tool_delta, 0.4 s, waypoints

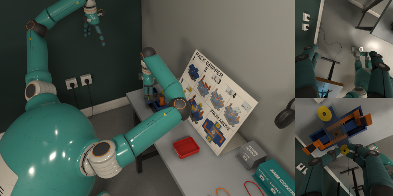R 1 854 953, -1 100 0, 1 0 -100, 14, tips 0 -16 145, 12 16 146, -12 12 145. L -277 676 1200, 0 100 0, 69 0 -72, 126, tips 0 75 145, 12 -74 147, -12 -74 147. Base. Camera 946, 0 68 74, 100 0 0

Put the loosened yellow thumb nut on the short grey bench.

R502501484500500510487t500515493i500487495m500490496 L500500500 B500500500
